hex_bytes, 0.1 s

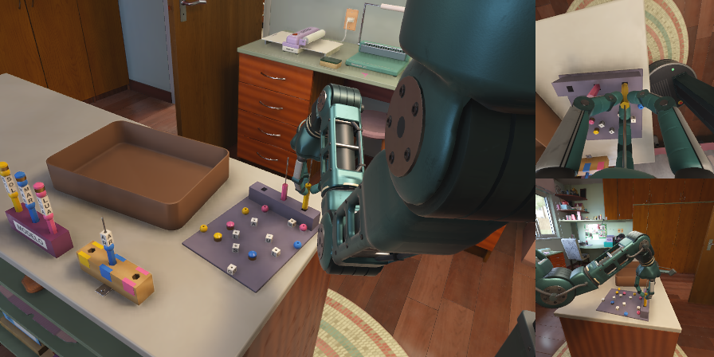R 122 505 720, 0 100 0, 32 0 -95, 9, tips 0 -13 152, 11 7 152, -11 6 153. Base. Camera 614, 3 56 83, 100 -6 0

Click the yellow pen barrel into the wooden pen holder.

8007FE773800800800FFF80082D7F17C87E47D88417DE7D4800800800
